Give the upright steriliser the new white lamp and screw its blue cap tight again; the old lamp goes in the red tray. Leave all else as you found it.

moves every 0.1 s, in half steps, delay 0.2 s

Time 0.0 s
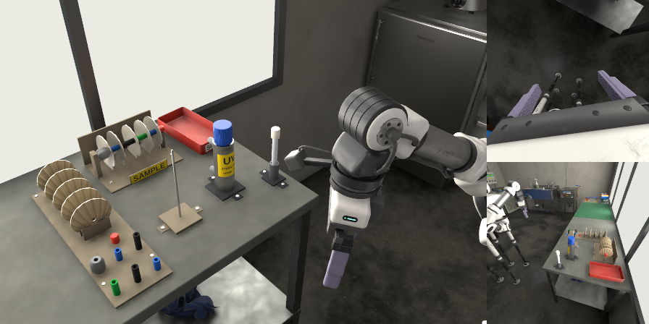C537 R533633366488599493519510598110e611627394

hold
R500496500
R500488500e500488500
R500478500e500478500
R500468500e500468500
R500460500e498460500
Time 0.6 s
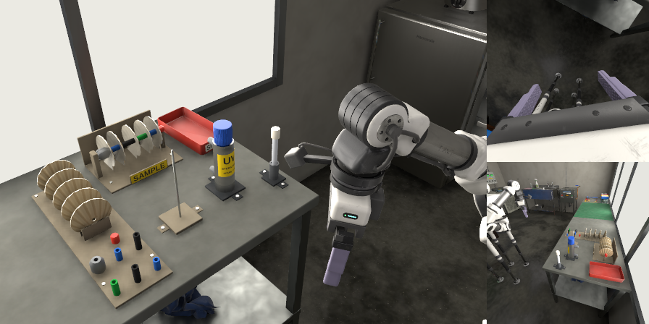C537 R533631366488599493519510598110e611626394

R500448500e498452498
R500450500e498452498
R500456500e500456500
R500456500e500456500
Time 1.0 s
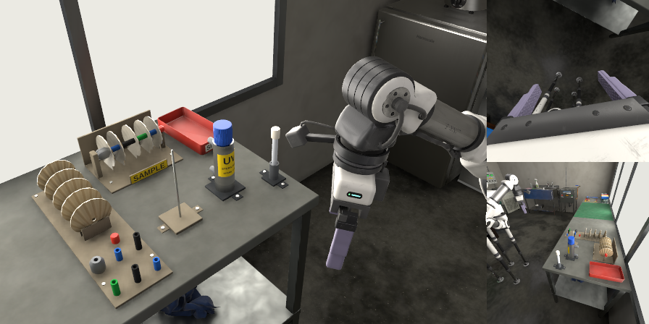C537 R533622366488599493519510598110e611617393

R500456500e500456500
R500456500e500456500
R500456500e500456500
R500456500e500456500
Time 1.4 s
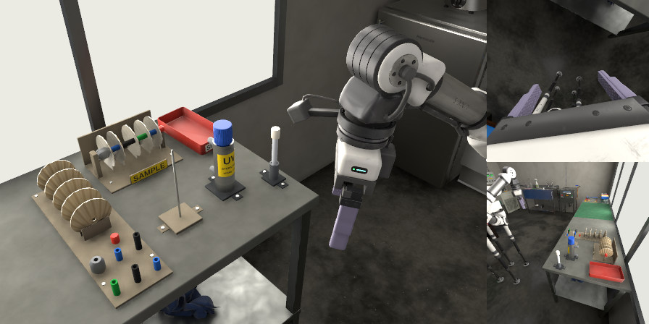C537 R533612366488599493519510598110e610608393

R500456500e500456500
R500458500e500456500
R500458500e500458500
R500460500e500460500
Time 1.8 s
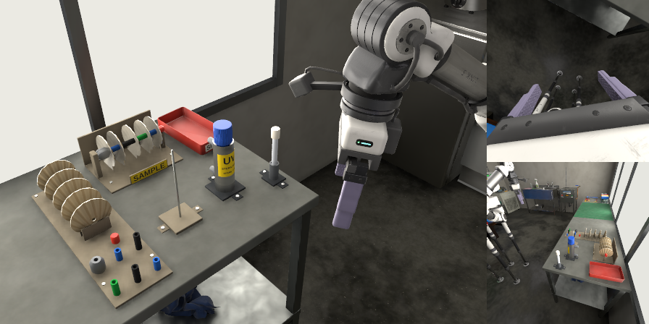C537 R533603366488599493519510598110e610598393

R500460500e500460500
R500460500e500460500
R500460500e500460500
R500462500e500460500
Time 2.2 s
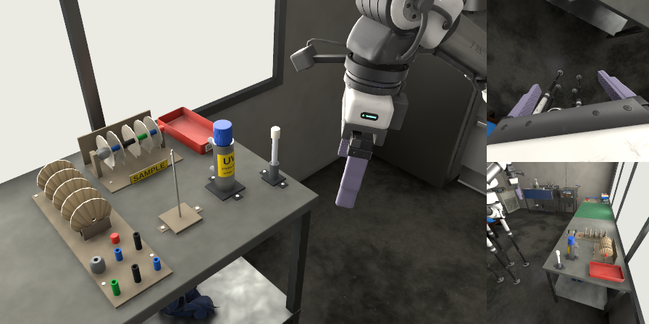C537 R533594366488599493519510598110e610589393

R500462500e500460500
R500466500e502464502
R500474500e504470504
R500486500e502482502
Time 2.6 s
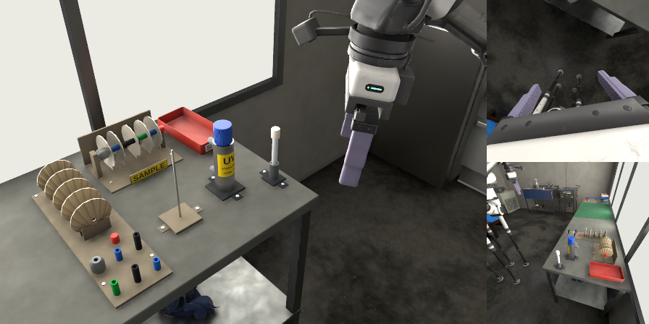C537 R533586366488599493519510598110e611581393

hold
hold
hold
hold
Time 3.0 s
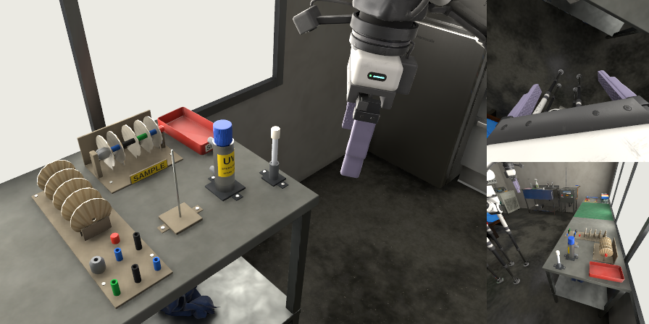C537 R533583366488599493519510598110e611577394

B500499500
B501497500
B502493500
B504489501
B505485501
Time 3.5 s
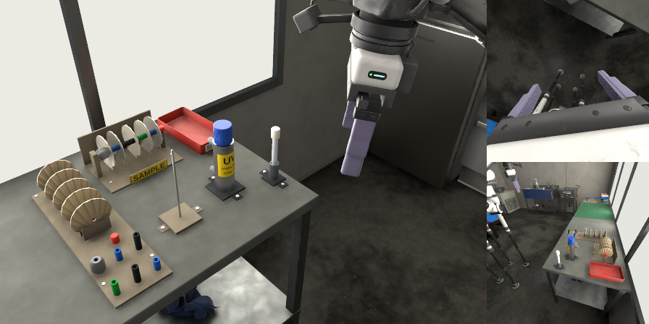C537 R533583367488599493519510598110e611577394

B506481501
B507477501
B508474501
B509472501
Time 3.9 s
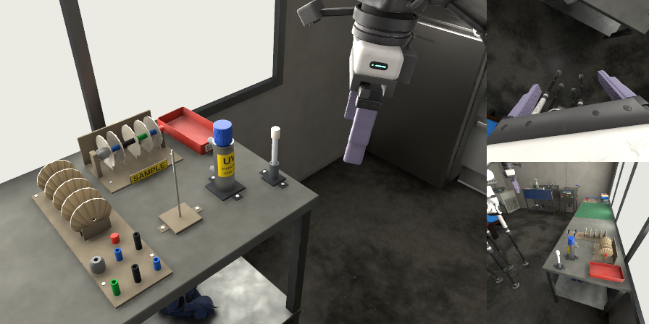C537 R535583373488599493519510598110e613577400

B510469502
B511466502
B512463502
B513461502
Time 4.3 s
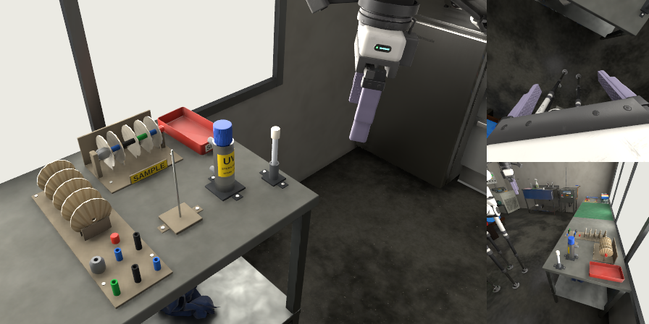C537 R538583384488599493519510598110e616577412

B513459502
B514458502
B514457502
B514456503
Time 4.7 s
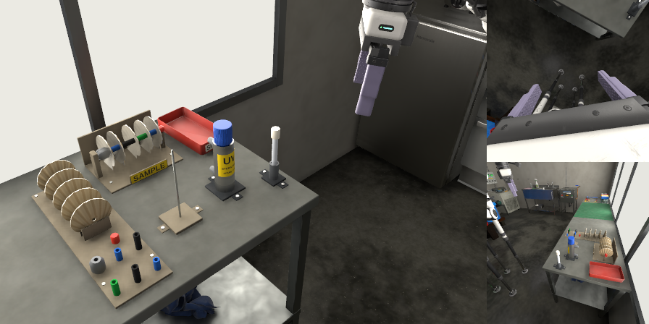C537 R544583402489599492518510598110e621577428

B514455503
B515454502
B515454502
B515455502
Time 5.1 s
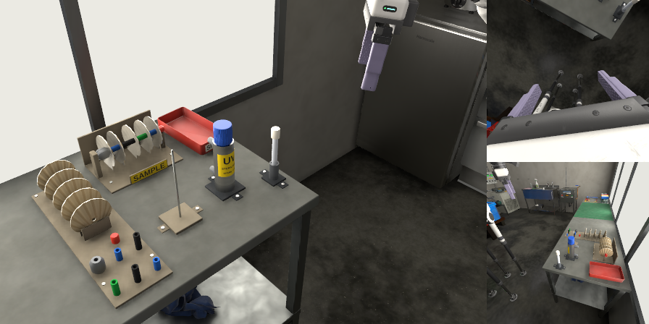C537 R550583420489599492517510598110e626577447

B514456503
B514457502
B513458502
B513459502
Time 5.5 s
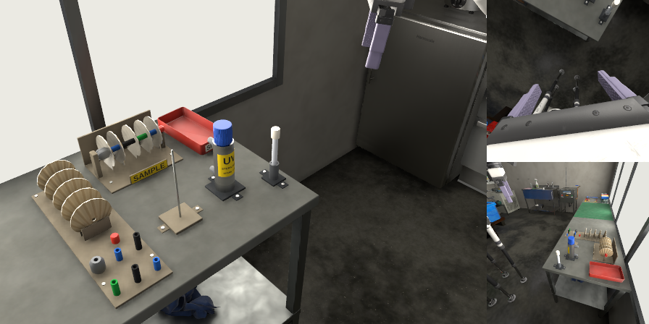C537 R555583438489599492517510598110e632577466

B512461502
B512464502
B511467502
B510469502
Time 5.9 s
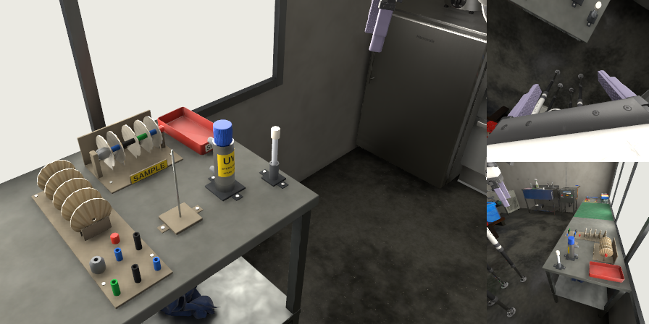C537 R560583455489599492516510598110e637577483

B509472501
B508475501
B507479501
B506482501
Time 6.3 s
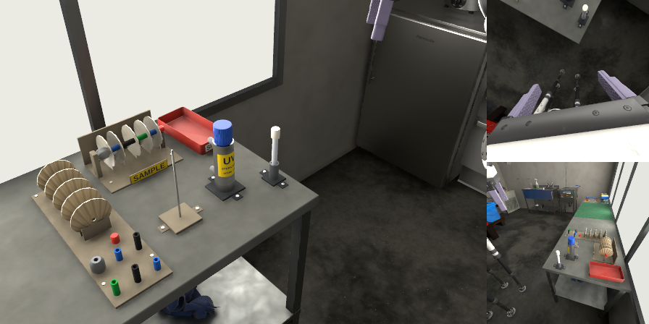C537 R564583468489599492516510598110e640577496

B504486501
B503489501
B502493500
hold
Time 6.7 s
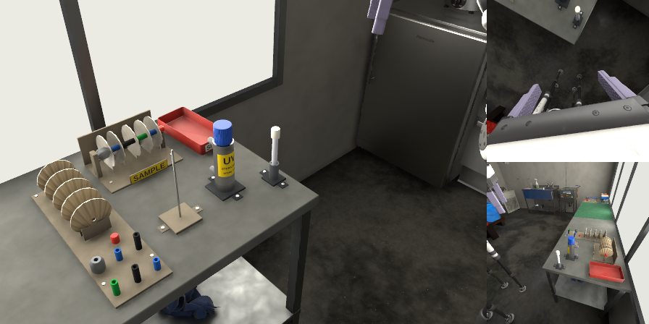C537 R565583474489599492515510598110e642577504

hold
hold
hold
hold
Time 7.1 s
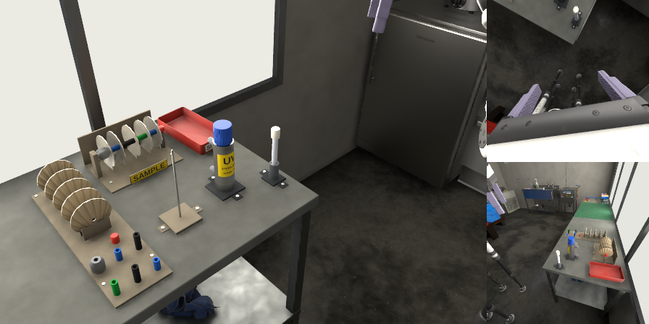C537 R566583475489599492515510598110e643577506

R481512504498516498500
R459528506496534496500
R437542510497550494500
R422552514497564492500e467472489
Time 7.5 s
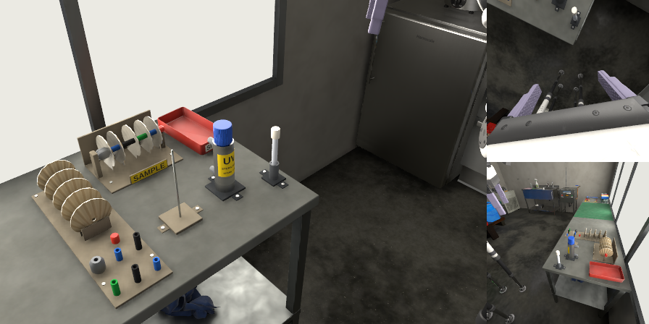C537 R563585476489599492523510597110e642576506

R414556517497570494500e443494502
R412558517497572494500e424520516
R412560515497574494500e418530518
R410560515497574494500e421524510
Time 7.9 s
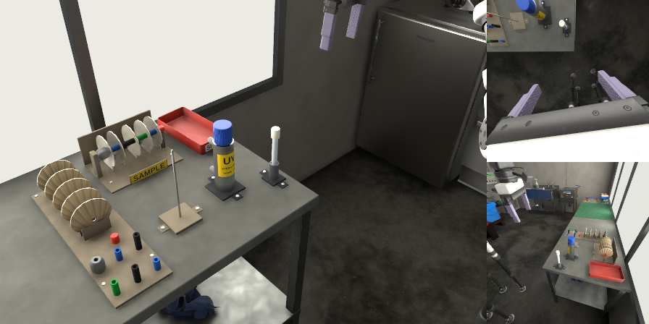C537 R547596479492599494564510576110e635572504

R410558515497574494500e421524506
R412558515499574494500e421524502
R410560515499574494500e424516494
R410560515498574496500e427510487
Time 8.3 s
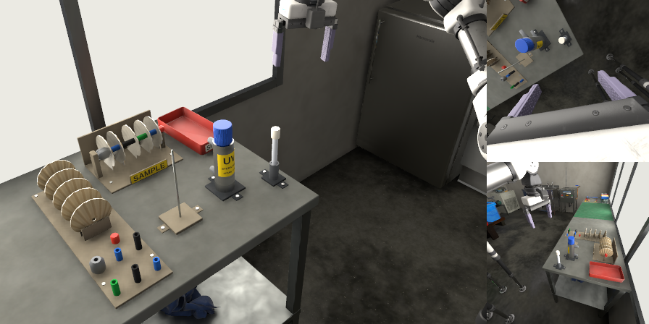C537 R528608482495600495595507531110e617577507

R412560517500574496500e421528490
R412560517500574496500e417536488
R410560515501574494500
R410560515500572496500
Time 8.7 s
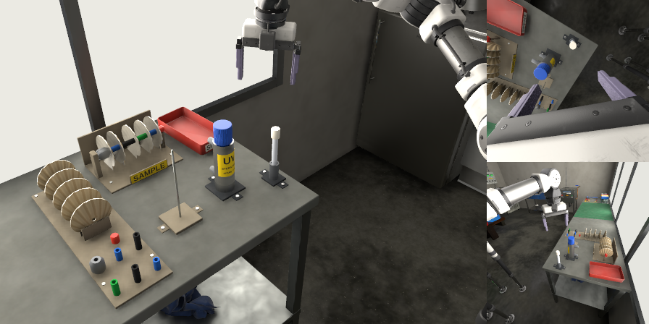C537 R510621485497600498597503478110e601582505

R414556513502570496500
R424552514502564496500
R441540510502548498500
R461526506500532500500
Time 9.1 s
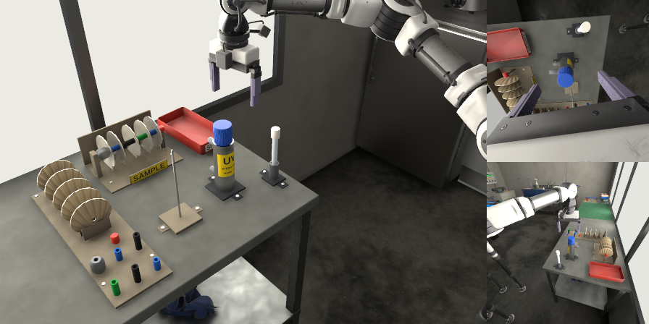C537 R494632488499600499577500437110e583587499

R482512502500516502500
R494504501
hold
hold
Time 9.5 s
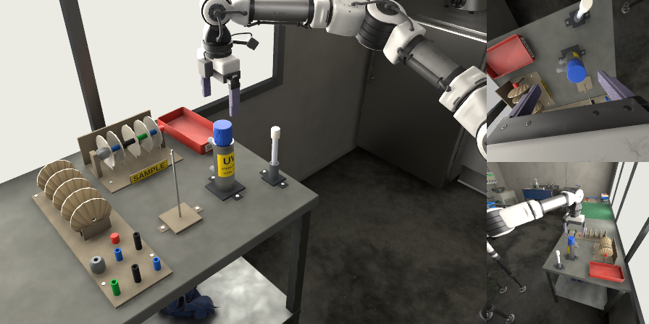C537 R485638490500600500558500419110e575590495

R504520484500500500484
R507542471500500500461
R507562473
R504568482500500500460
R503560492500500500469
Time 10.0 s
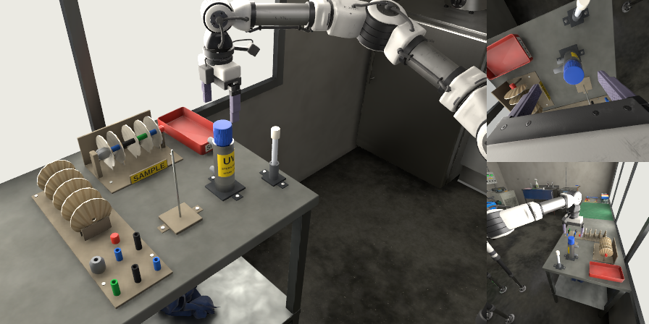C537 R485641488500600500558500419109e576591496

R500546498
R500524500
R500508500
hold
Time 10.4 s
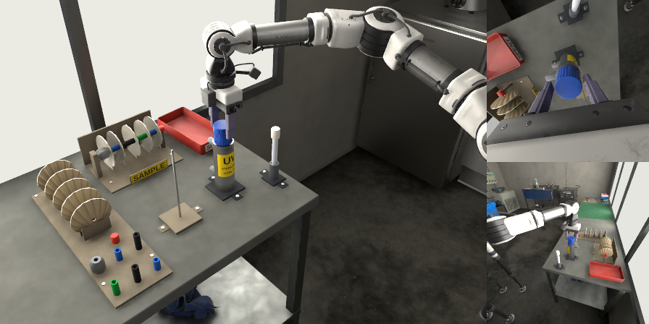C537 R486655485500600500559500419058e576596498

R500500500500500500460
R500500500500500500460
R498500502500500500460
R498500502500500500490
